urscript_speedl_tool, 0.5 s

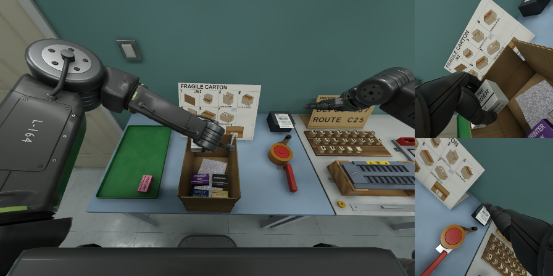R 400 386 370, 0 99 -17, 1 17 99, 24, tips 47 87 62, 22 120 81, 3 129 86, -15 119 85, -33 104 70. L -16 474 336, -21 98 1, -6 0 -100, 47, tips 13 -10 104, 18 -70 105, 3 -70 105, -11 -71 102, -23 -67 92. Base. Head 0 52. Camera 1529, 0 79 61, 100 0 0

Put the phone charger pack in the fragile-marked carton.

speedl(in_tool([0.001, 0.000, 0.000, 0.00, 0.00, 0.00]), a=5) # right
rq_move(177) # right
set_thumb([0.000, 0.000, 0.000]) # right
set_index([0.000, 0.000, 0.000]) # right
set_middle([0.000, 0.000, 0.000]) # right
set_ring([0.000, 0.000, 0.000]) # right
set_little([0.000, 0.000, 0.000]) # right
speedl(in_tool([0.045, -0.002, 0.210, 0.00, 0.00, 0.00]), a=5) # left
rq_move(152) # left
set_thumb([0.000, 0.000, 0.000]) # left
set_index([0.000, 0.000, 0.000]) # left
set_middle([0.000, 0.000, 0.000]) # left
set_ring([0.000, 0.000, 0.000]) # left
set_little([0.000, 0.000, 0.000]) # left
set_base([0.000, 0.000, 0.000])
set_head([0.00, 0.00])
